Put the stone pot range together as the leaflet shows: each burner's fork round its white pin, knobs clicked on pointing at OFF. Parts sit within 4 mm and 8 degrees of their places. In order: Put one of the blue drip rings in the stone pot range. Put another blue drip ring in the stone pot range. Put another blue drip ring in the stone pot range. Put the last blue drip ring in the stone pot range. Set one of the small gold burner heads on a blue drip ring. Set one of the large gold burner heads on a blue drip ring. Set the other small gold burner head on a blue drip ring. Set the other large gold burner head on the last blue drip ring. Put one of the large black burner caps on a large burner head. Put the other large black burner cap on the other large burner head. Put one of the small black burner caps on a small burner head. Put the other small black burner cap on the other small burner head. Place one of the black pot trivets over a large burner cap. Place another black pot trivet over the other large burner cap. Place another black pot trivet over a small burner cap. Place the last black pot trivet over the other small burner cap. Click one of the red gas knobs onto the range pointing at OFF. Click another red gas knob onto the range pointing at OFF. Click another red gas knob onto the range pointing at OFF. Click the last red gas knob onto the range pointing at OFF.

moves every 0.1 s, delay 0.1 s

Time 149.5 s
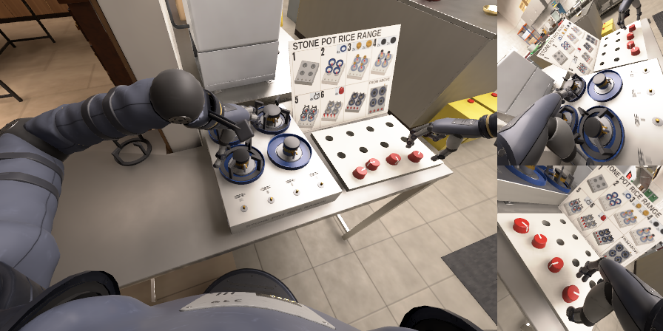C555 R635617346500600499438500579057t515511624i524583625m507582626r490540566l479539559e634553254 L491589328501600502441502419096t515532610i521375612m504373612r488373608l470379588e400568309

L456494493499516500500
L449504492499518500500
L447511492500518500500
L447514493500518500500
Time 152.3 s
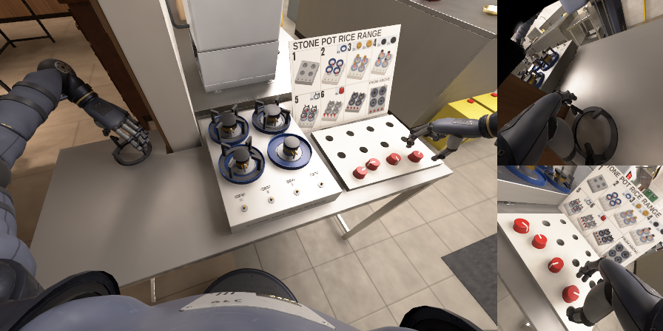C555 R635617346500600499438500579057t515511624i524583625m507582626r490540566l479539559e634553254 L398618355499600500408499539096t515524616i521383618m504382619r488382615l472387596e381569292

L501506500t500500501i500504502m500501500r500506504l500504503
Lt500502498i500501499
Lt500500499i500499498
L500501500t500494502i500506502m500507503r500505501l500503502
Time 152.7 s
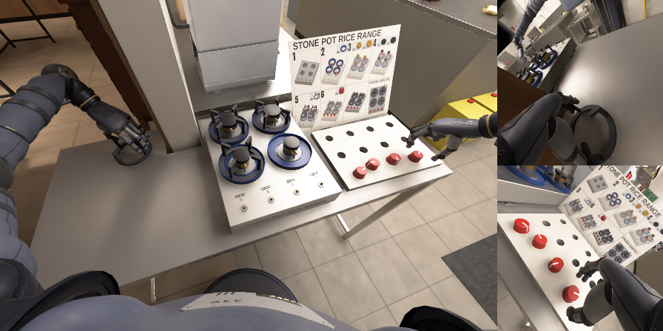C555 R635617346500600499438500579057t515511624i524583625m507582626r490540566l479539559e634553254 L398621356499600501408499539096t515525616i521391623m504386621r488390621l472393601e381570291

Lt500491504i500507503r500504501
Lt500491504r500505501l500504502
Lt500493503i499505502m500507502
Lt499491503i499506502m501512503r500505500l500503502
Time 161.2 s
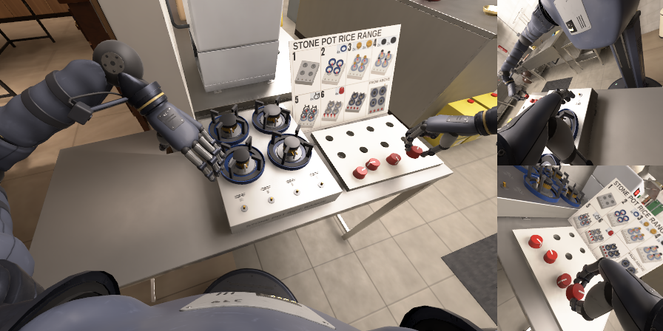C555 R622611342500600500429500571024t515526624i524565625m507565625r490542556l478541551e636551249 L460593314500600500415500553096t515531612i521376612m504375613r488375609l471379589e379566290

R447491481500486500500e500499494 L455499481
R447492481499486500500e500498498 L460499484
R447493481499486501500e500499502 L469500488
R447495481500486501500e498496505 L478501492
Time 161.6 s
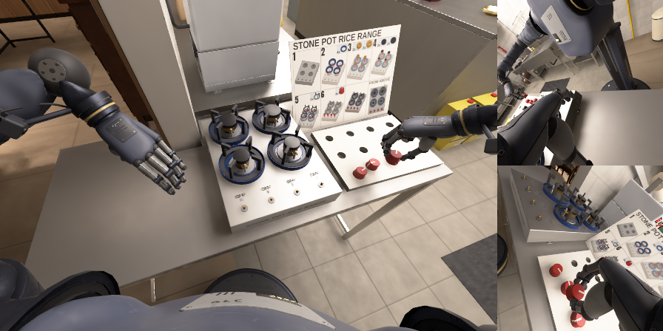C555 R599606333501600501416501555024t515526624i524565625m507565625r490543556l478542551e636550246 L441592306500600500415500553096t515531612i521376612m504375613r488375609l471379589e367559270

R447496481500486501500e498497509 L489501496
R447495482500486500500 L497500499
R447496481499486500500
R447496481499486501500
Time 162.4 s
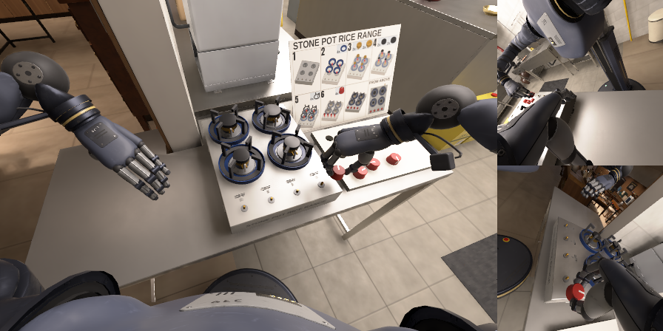C555 R553602317500600500401500515024t515526624i524565625m507565625r490543556l478542551e632547260 L435592304499600499415500553096t515531612i521376612m504375613r488375609l471379589e364556264

R447497481500486501500
R447497481500486501500
R450499481500487500500e472493540
R454501483500489500500e470493537
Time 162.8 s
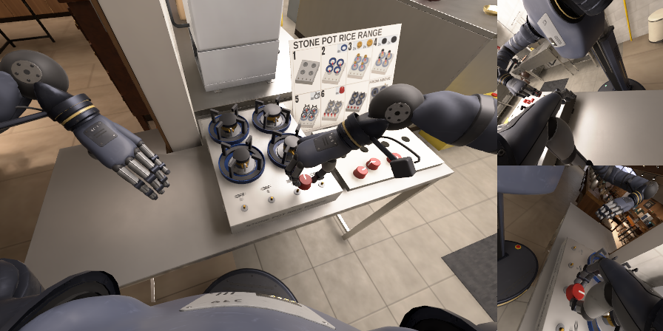C555 R530600308500600501400501494024t515526624i523565625m507565625r490544556l478542551e623544277 L435591304499600499415500553096t515531612i521376612m504375613r488375609l471379589e364556264

R464503488500492501500e475498528
R476505492500495501500e483501518
R489504496 L501499500501500500500
hold
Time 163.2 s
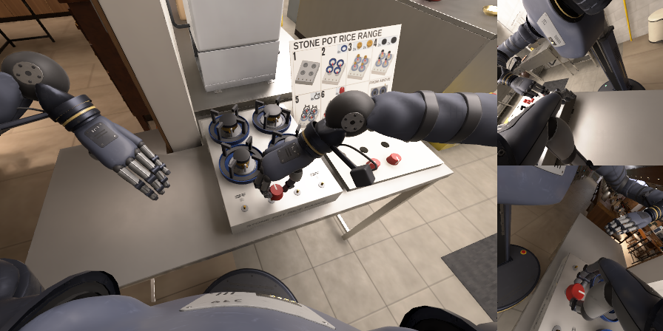C555 R514602303501600501402501481024t515526624i523565625m507565625r490544556l478542551e613543289 L435592304499600499415500553096t515531612i521376612m504375613r488375609l471379589e365556264

hold
hold
R500503500500501501500
R500507499500501502500
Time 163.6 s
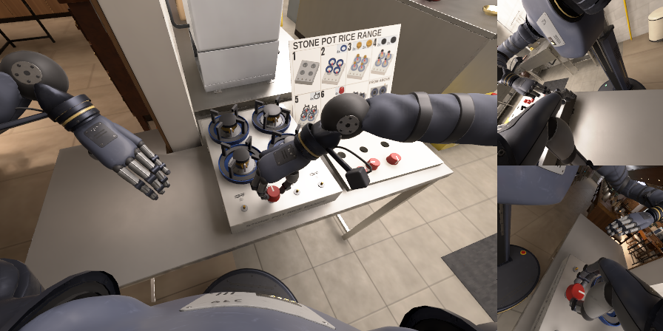C555 R513602302500600501402500481024t515526624i523565625m507565625r490544556l478542551e612543290 L435592304499600500415499553096t515531612i521376612m504375613r488375609l471379589e364556264

R500509499
R500509500
R500509500
R500509500
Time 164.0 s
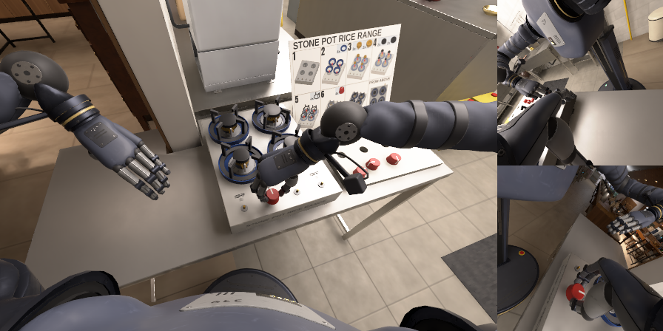C555 R513606302498600501402499482024t515526624i523565625m507565625r490544556l478542551e612545290 L435592304499600500415499553096t515531612i521376612m504375613r488375609l471379589e364556264

R500508500
R500508500
R500511500
R501513500
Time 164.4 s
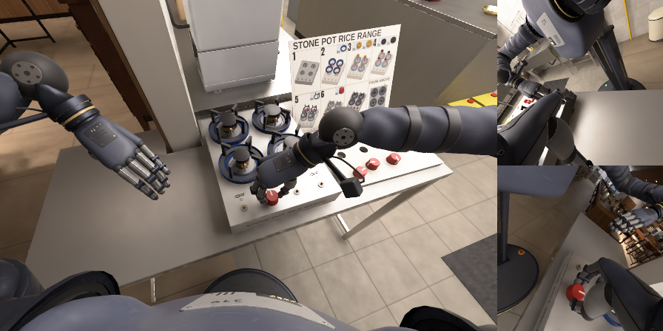C555 R513608303498600501402498482024t515525624i523565625m507564625r490544556l478542551e612547290 L435592304499600500415499553096t515531612i521376612m504375613r488375609l471379589e364556265

hold
R501511500
R501506500
R501501500
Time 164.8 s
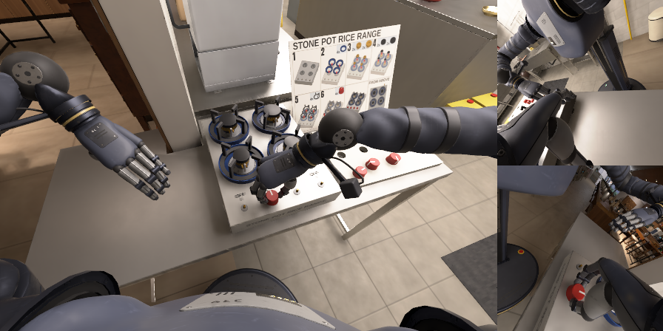C555 R513608303498600502402499482024t515525624i523564625m507564625r490544556l478542551e612547290 L435592304499600500415499553096t515531612i521376612m504375613r488375609l471379589e364556265

R501498500 L500500501
R501496500
R500496500
R500496500
Rt502524492m499486494
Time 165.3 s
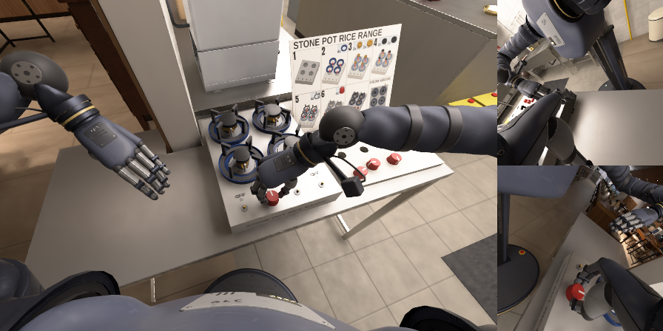C555 R513608302499600501402499482024t515526624i523565625m507565626r490544556l478542551e613546290 L435592304499600500415500553096t515531612i521376612m504375613r488375609l471379589e364556264

hold
Rt501519495i499489497m499489496
Rt500506499i500496499m500496499
R500496500t500499500i500501500m500501500
R500496499t500498500i499502500m500502500
Rt500497500i499503500m500504500
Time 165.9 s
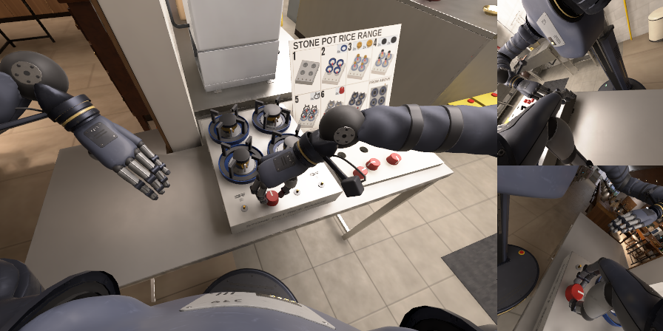C555 R513607302498600501402498482027t516524625i524566626m506566626r490544556l478542551e613546290 L435592304499600500415499553096t515531612i521376612m504375613r488375609l471379589e364556264

Rt500497500i500504500m500504500
R500499500t500490500i500511500m500512500r500498504l500498504
R500492500i500511500m500511499r500499503l500499503e499492500
R502485501500501500500t500494500r500498507l501498506
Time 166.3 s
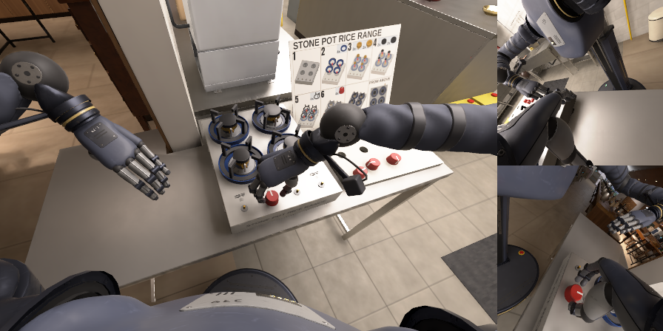C555 R513606302498600501402498482042t515517625i523574626m506574626r490542558l478541553e613546290 L435592304499600500415499553096t515531612i521376612m504375613r488375609l471379589e364556264

R511485504500504500500r500499504l500500503
R523489508500509500500r500500504l500500503
R536496513500515500500r500500502l500500502
R546501517500519500500r500500502
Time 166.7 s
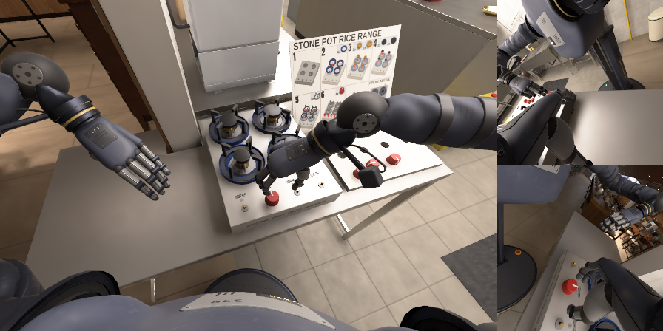C555 R520601305498600501400498491051t515514625i523580626m507580625r490541563l478540557e617543285 L435592304499600500415500553096t515531612i521376612m504375613r488375609l471379589e364556264

R550504519500522499500e529502457
R550506520500524499500r500500502l501500501e524503458
R550506520500525500500r500499501e519503459
R551507520499525500500r500499501
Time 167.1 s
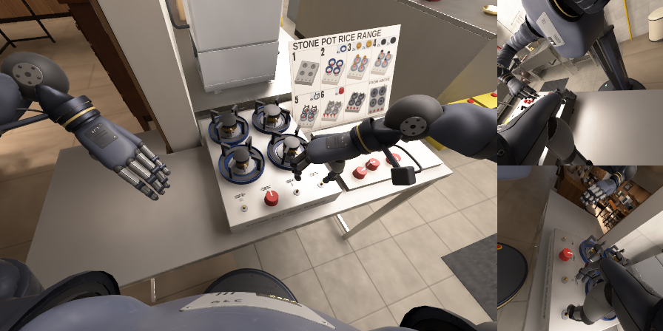C555 R541603313499600501403499525051t515514625i523580626m507580625r490541565l479540558e629545267 L435592304499600500415500553096t515531612i521376612m504375613r488375609l471379589e364556264

R551506520500524499500r500499501l500499501
R551507519500524499500
R550508520500524499500
R549510520500524499500
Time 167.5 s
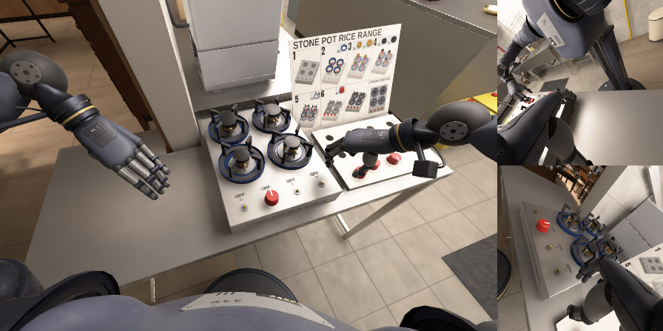C555 R563605322499600501419499559051t515514625i523580626m507580625r490540566l479539560e635547251 L435591304499600500415500553096t515531612i521376612m504375613r488375609l471379589e364556264

R545514518500522499500
R540517515500520500500
R527519510500515500500
R514518506500509499500
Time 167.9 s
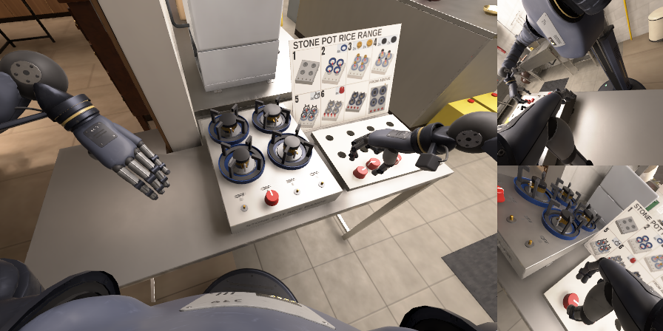C555 R580610329500600500439499579051t515514625i523580626m507580625r490540566l479539560e637549243 L435591304499600500415499553096t515531612i521376612m504375613r488375609l471379589e364556264

R505511503500504499500
R501503501
hold
hold
R500507500t500504500i500496500m500496500e499498502
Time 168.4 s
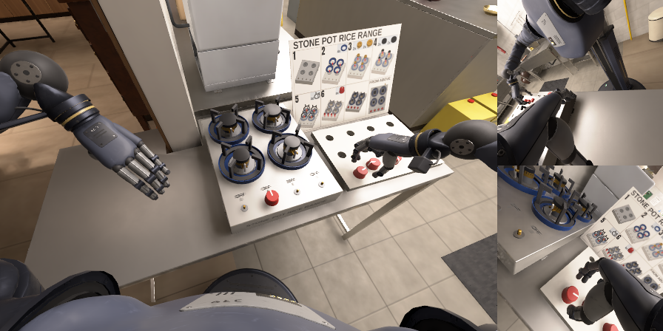C555 R584615330500600500446500584051t515513625i523580626m507580625r490540566l479539560e637550243 L435591304499600500415499553096t515531612i521376612m504375613r488375609l471379589e364556264

R500514500t500512500i500488500m500488500e499499503
R500515500t500512500i500488500m500488500e499501504
R500512500t500511500i500486500m500488500e499502503
R500506500t500511500i500493500m500495500
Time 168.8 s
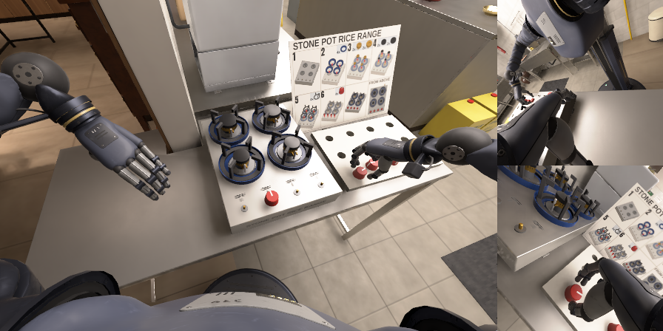C555 R584621330500600500446500584032t515523625i523570626m507570625r490540566l479539560e637551244 L435592304499600500415499553096t515531612i521376612m504375613r488375609l471379589e364556264

Rt500500499i500498500m500499500
Rt501510497i499495498m500496498r500500499l500500499
Rt502519493i499490496m499491496r500500497l501500497
Rt502526491i498487495m499488495
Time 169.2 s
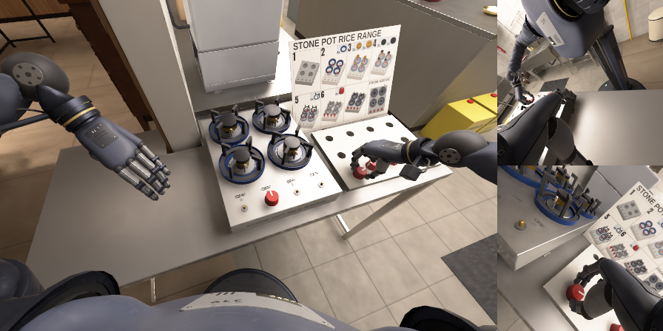C555 R584622330500600501446500584027t515525625i524566626m507567625r490540566l479539559e637551245 L435592304499600500415499553096t515531612i521376612m504375613r488375609l471379589e364556264

Rt502525492r500500497l501501497
Rt502525492i498487496m500488496r500500497l501500497
Rr500500497l500500498
Rr500500497l500500498
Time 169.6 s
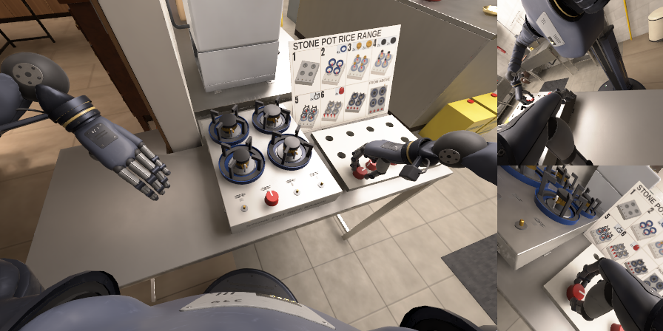C555 R584622330500600500446500584024t515526624i523565625m506566625r490540562l479540556e637551245 L435592304499600500415499553096t515531612i521376612m504375613r488375609l471379589e364556264

hold
R500497500r500501497l500501498
R499493500500499500500
R495487498500495500500
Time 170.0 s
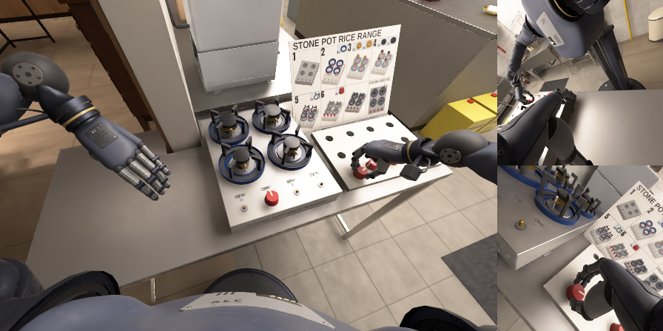C555 R584621330500600500446500584024t515526624i524565625m506566625r491540559l479540553e637551244 L435592304499600500415499553096t515531612i521376612m504375613r488375609l471379589e364556264

R489484495500489500500r499501498l500501499
R481482491500480500500
R474482489500474500500
R470482487500470500500r500502499l500501499
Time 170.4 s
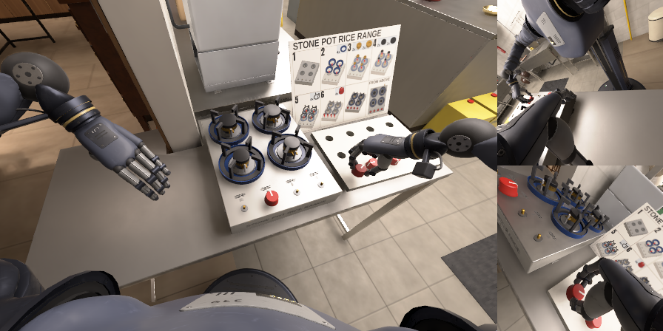C555 R578614327500600501429500570024t515526624i524565625m506566625r490541557l478541552e637550245 L435592304499600500415499553096t515531612i521376612m504375613r488375609l471379589e364556264

R468483486499468501500
R467484485499468501500e493493524
R467485485500468500500
R468485486500467500500
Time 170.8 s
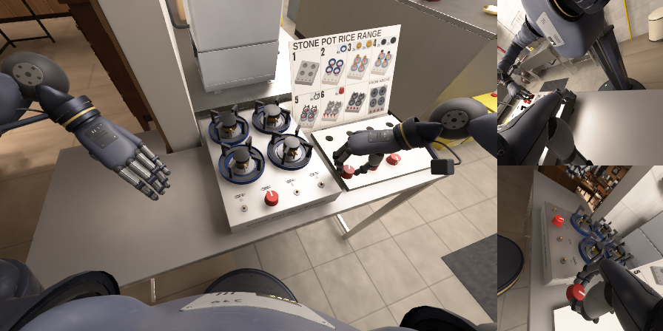C555 R564607321500600500405500530024t515526624i524565625m506566625r490543556l478542551e635548252 L435592304499600500415499553096t515531612i521376612m504375613r488375609l471379589e364556264

R469487486499468500500
R472490487499471500500
R476494489500474500500e488496526
R483499492500481501500e488497522
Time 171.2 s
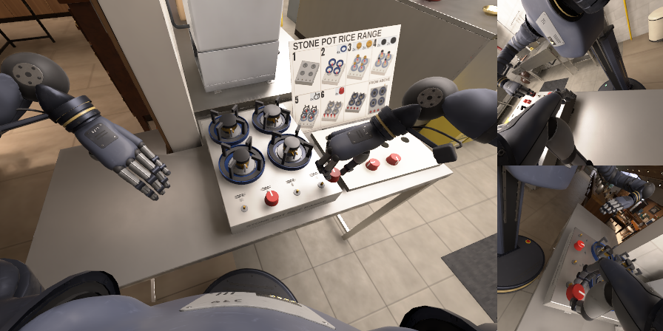C555 R551602315500600500401500485024t515526624i524565625m506566625r490543556l478542551e630547265 L435592304499600500415499553096t515531612i521376612m504375613r488375609l471379589e364556264

R489502495499488500500
R495503497499494500500
hold
R500500500
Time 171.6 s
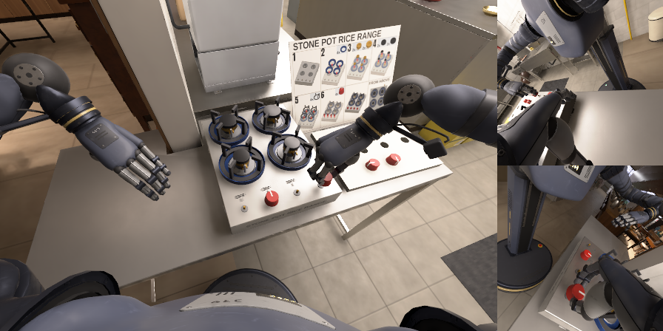C555 R547603313500600500405500469024t515526624i524565625m506566625r490543556l478542551e627546272 L435592304499600500415499553096t515531612i521376612m504375613r488375609l471379589e364556264

hold
hold
R500503500502503501500
R500507500503505502500
R501509499502504502500
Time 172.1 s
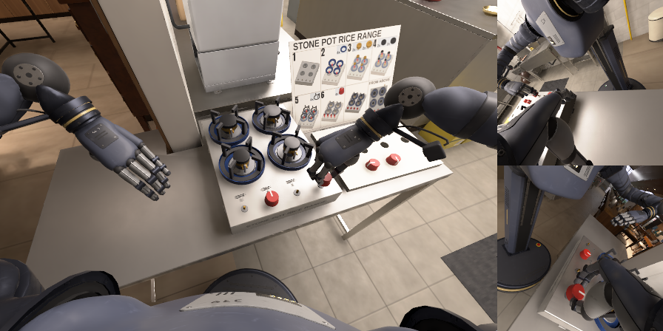C555 R547604313499600502404500471024t515526624i524565625m506566625r490543556l478542551e627547271 L435592304499600500415500553096t515531612i521376612m504375613r488375609l471379589e364556264

R501509499
R500509500
R500509500
R500509500
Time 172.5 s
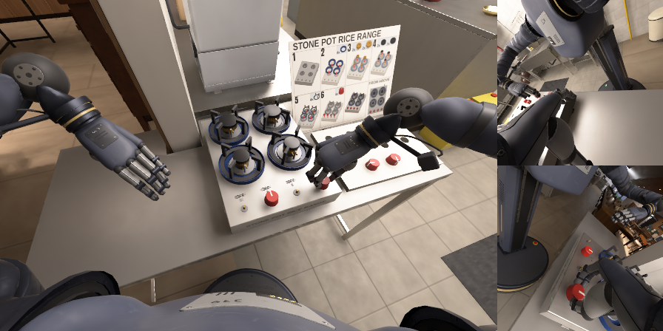C555 R547608313498600503404499474024t515526624i524565625m506566625r490543556l478542551e628548269 L435592304499600500415499553096t515531612i521376612m504375613r488375609l471379589e364556264

R500509500
R500511500
R500513500
hold
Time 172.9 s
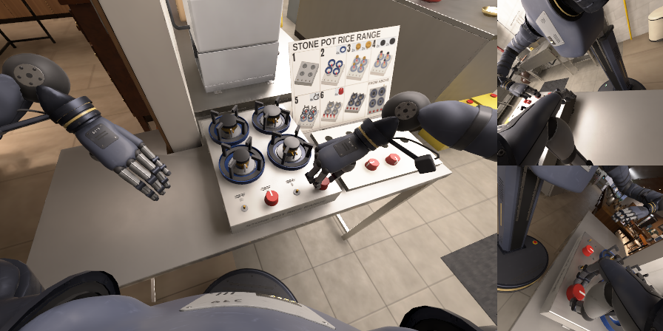C555 R547609314498600504403499474024t515526624i524564625m506565624r490543556l478542551e628549270 L435592304499600500415499553096t515531612i521376612m504375613r488375609l471379589e364556265

hold
R500506501
R500501501
R500498501
R500496500
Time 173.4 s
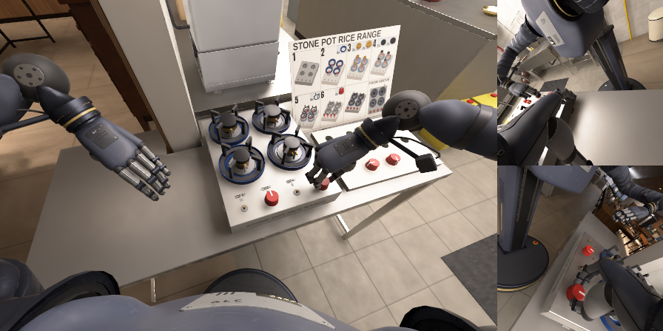C555 R547608313498600503404499474024t515526624i524564625m506565625r490543556l478542551e628549269 L435592304499600500415499553096t515531612i521376612m504375613r488375609l471379589e364556264

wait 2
R499496500t501519495i499490497m500491496
Rt500506499i499497499m500497499
Rt500499500i500501500m500501500
Rt500498500i500502500m500502500
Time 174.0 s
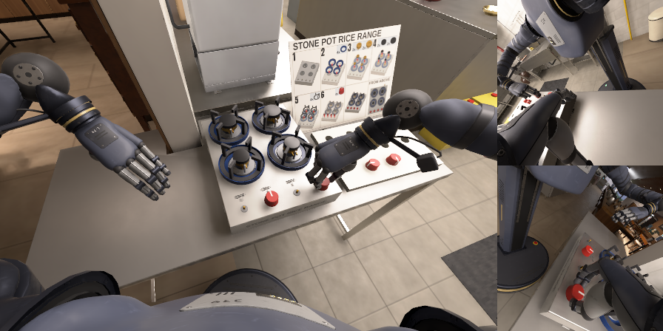C555 R547608313498600502404499474026t516525624i524565625m506566625r490543556l478542551e628549269 L435592304499600500415499553096t515531612i521376612m504375613r488375609l471379589e364556264

R500497500t500498500i500503500m500503500
R500498500t500497500i500504500m500504500
R500492500t500489500i500512500m500512500r500498504l501498502
R502485500500499500500t500491500i500511500r500499504l500499502e499492500
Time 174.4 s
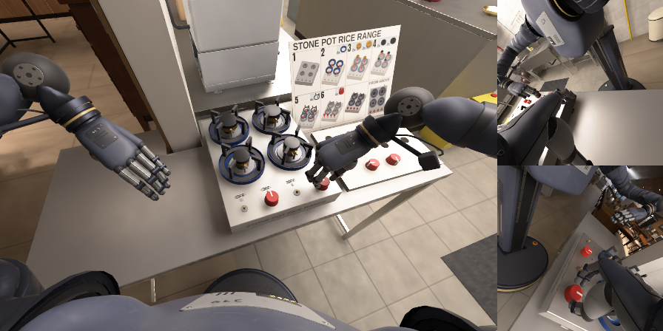C555 R547606313498600503404498474033t516521624i524569625m506570625r490543556l478542551e628549269 L435592304499600500415499553096t515531612i521376612m504375613r488375609l471379589e364556264

R509485504500496500500r500498507l501498506
R518490509500493500500l500499503
R529497515500488500500r500500504l501498503
R538503519499484499500r500500502l500499503
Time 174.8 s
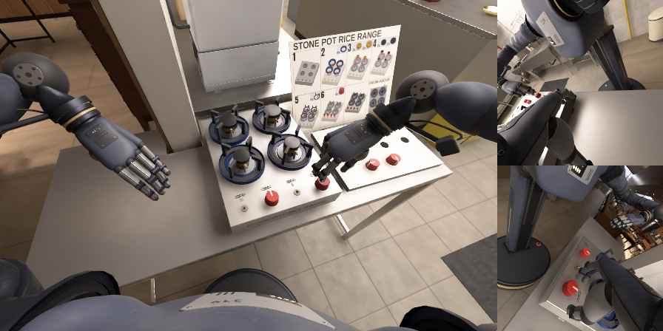C555 R553601316497600503406498466051t516513624i524579625m506580625r490540563l478540556e628546269 L435592304499600500415499553096t515531612i521376612m504375613r488375609l471379589e364556264

R542506522499481499500t499501500r500500502
R543508522499480499500e490501517
R543509522499479499500r500500501l500500501e489500518
R543509523500479498500e487501520
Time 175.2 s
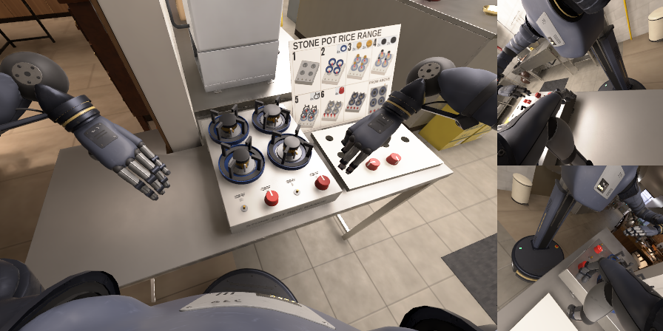C555 R571603325497600501419498441051t515514624i524579625m506580625r490541565l478539559e626547273 L435592304499600500415499553096t515531612i521376612m504375613r488375609l471379589e364556264

R543511522500479498500e486502520
R542514521500479498500
R538516519500481498500
R531519516500483498500
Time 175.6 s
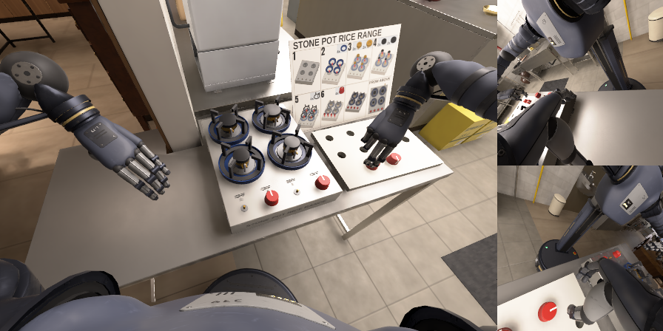C555 R589608334498600500441499420050t515514624i524579625m506580625r490541566l478539559e620549281 L435592304499600500415499553096t515531612i521376612m504375613r488375609l471379589e364556264

R520520511500487498500
R511517505500492498500
R505511502
hold
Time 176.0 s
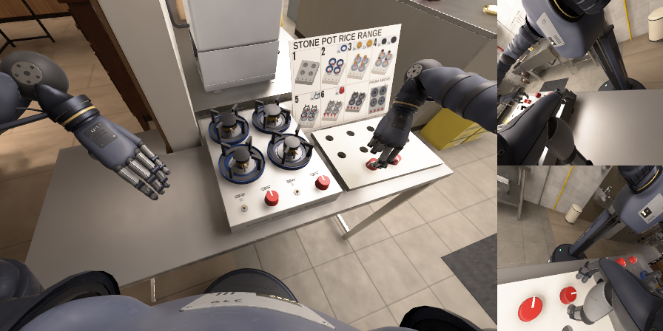C555 R597615338499600500454499411050t515514624i524579625m506580625r490541566l478539559e615552287 L435592304499600500415499553096t515531612i521376612m504375613r488375609l471379589e364556264

hold
hold
R500507499t500509500i500491500m500491500
R500514499t500512500i500488500m500488500
R500515499500499499500t500512500i500488500m500488500
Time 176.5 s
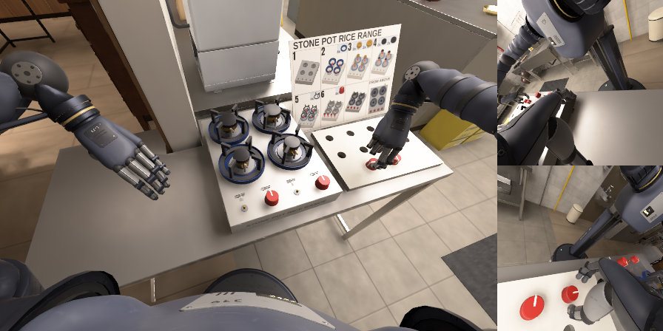C555 R597617338500600500454500411047t515516625i524578625m506578625r490541566l478539559e615553288 L435592304499600500415499553096t515531612i521376612m504375613r488375609l471379589e364556264

R500512500t500511500i499488500m500488500e498502501
Rt500509500i500494500m500495500e499500500
R500502500t501504499i499498499m500498499
Rt502515495i499494497m499495496r500500498l501501498
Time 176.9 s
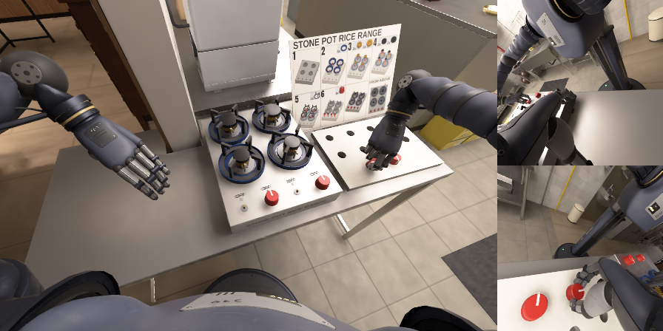C555 R597621338501600500455500411026t514525625i524566626m507566626r490541566l478539559e614554288 L435592304499600500415499553096t515531612i521376612m504375613r488375609l471379589e364556264

Rt503524491i498490496m499490495r500500497l501501497
Rt503525491i498488496m499489495
Rt503525492i498487497m500488496r500500497l501500498
Ri498487496r500500497l501501498
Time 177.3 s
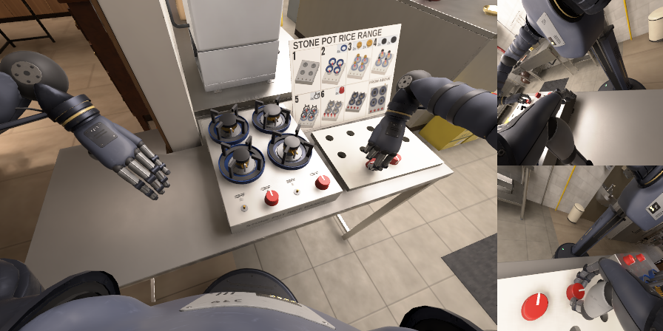C555 R597622338501600500455500411024t515527624i524566625m506566625r490541563l479539556e614555288 L435592304499600500415499553096t515531612i521376612m504375613r488375609l471379589e364556264

Rl500500498
Rr500500497l500500498
Rl500500498
R500497500
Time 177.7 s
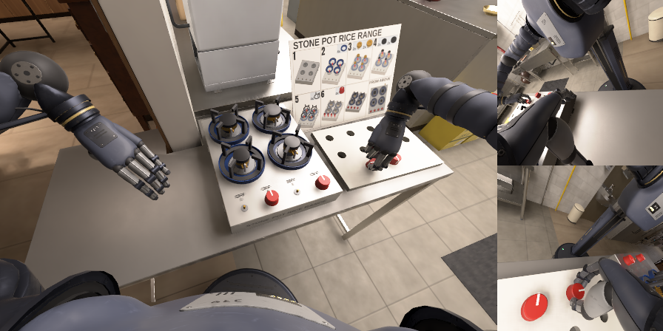C555 R597621338500600500455500411024t515527624i524565625m506566625r490541560l479540554e614555288 L435592304499600500415499553096t515531612i521376612m504375613r488375609l471379589e364556264

R500492500500501500500r500501498l500501498
R496481498501505500500
R490472495501511500500
R477468490500518500500r499501499l500501499e514485485 Le500499500
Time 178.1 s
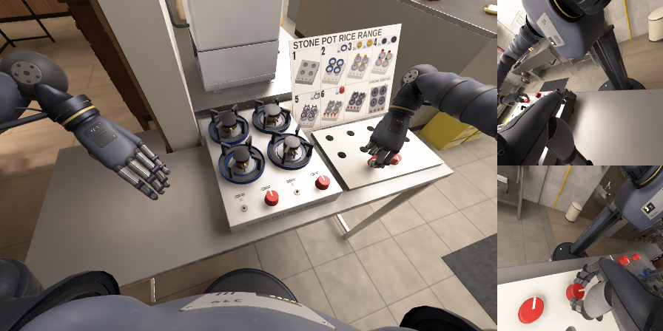C555 R596616337501600501450501413024t515527624i524565625m506566625r490541557l479541552e615553287 L435592304499600500415499553096t515531612i521376612m504375613r488375609l471379589e364556264

R466469485500524500500e516484481
R458474480500527501500
R454480478500529501500t502525491r500501499
R451485477499530501500
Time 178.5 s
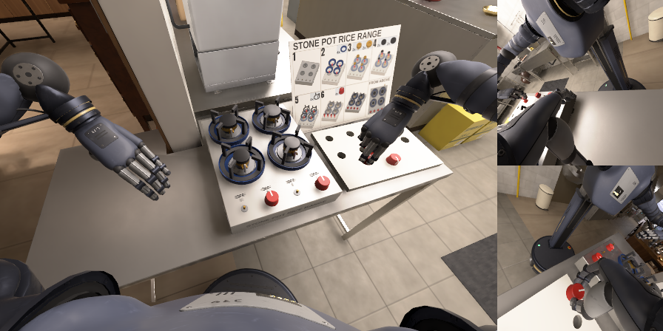C555 R580604331501600501423501436024t515527624i524565625m506566625r490542557l478542551e622548278 L435592304499600500415500553096t515531612i521376612m504375613r488375609l471379589e364556264

R449488477499530501500
R449491477500529501500e511494480
R449493477501529501500e508492484
R448495476500530501500e505492489
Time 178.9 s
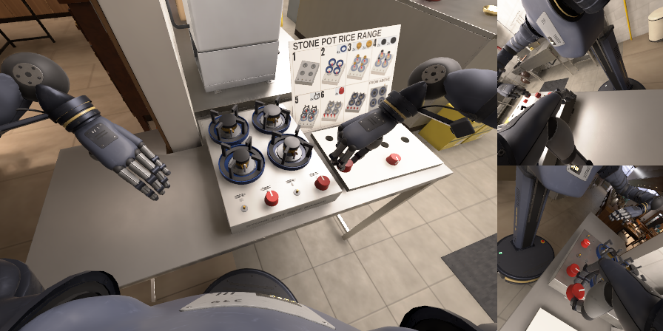C555 R559600321502600500403501475024t514527624i524566625m506566625r490543556l478542551e628546269 L435592304499600500415499553096t515531612i521376612m504375613r488375609l471379589e364556264

R449497477500530501500
R451500478500528501500
R455504480501524501500
R467509485501517501500
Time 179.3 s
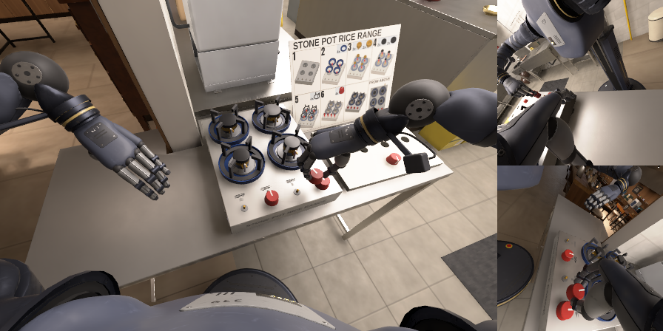C555 R538599311501600499401501517024t514527624i524566625m506566625r490543556l478542551e628542268 L435592304499600500415499553096t515531612i521376612m504375613r488375609l471379589e364556264

R480512491500511501500
R491509496500506501500
hold
hold
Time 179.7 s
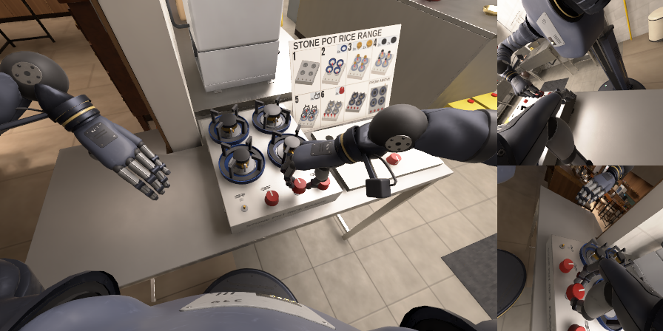C555 R530602308500600499405501531024t514527624i524566625m506566625r490543556l478542551e626541272 L435592304499600500415499553096t515531612i521376612m504375613r488375609l471379589e364556264

hold
R501503500502500501500
R502507500504500503500e504503493
R502509499
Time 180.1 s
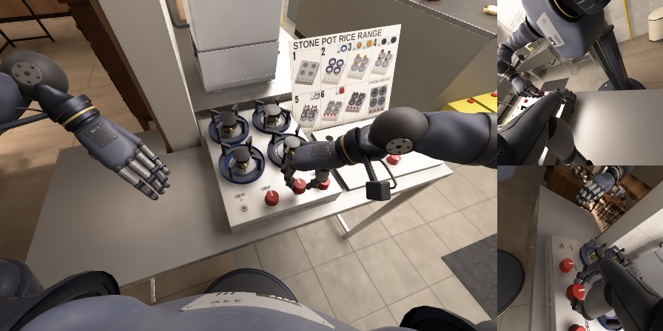C555 R530603308499600501405499531024t514527624i524566625m506566625r490543556l478542551e626541272 L435592304499600500415500553096t515531612i521376612m504375613r488375609l471379589e364556264

R501509499
R500509500
R500509500
R500509500
